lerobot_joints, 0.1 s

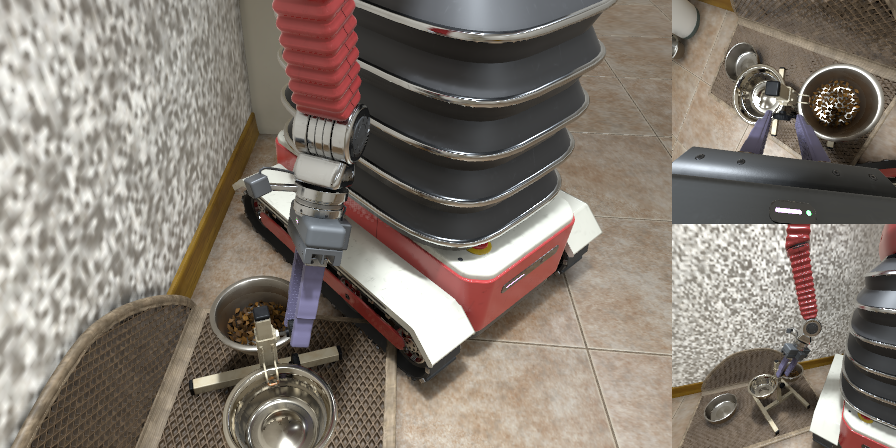R joints 69 103 88 -5 -38 53, 202 -427 245, 21 -40 -89, -85 38 -37, 44. Camera 587 -665 819, -59 47 -65, 63 78 -1
{"j1.pos": 68.5, "j2.pos": 103.1, "j3.pos": 88.2, "j4.pos": -4.5, "j5.pos": -38.4, "j6.pos": 52.8, "grip.pos": 34}

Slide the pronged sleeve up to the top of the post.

{"j1.pos": 74.3, "j2.pos": 106.4, "j3.pos": 87.3, "j4.pos": -16.9, "j5.pos": -48.2, "j6.pos": 59.2, "grip.pos": 34}
